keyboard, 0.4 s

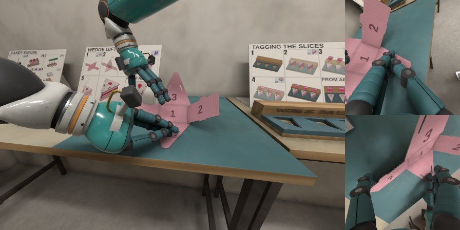R -78 94 352, 30 95 -8, 74 -28 -61, 126, tips 0 -75 145, 12 74 147, -12 74 147. L -12 146 216, 75 53 39, 9 50 -86, 0, tips 0 -25 140, 12 -25 157, -12 -25 158. Base. Head -12 22. Camera 159, 0 37 93, 100 0 0

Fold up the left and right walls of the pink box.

R> d21 r34 s54 k2 q12 l2 x1 L> thumb 0 2 2 index 0 4 -1 middle 0 5 0
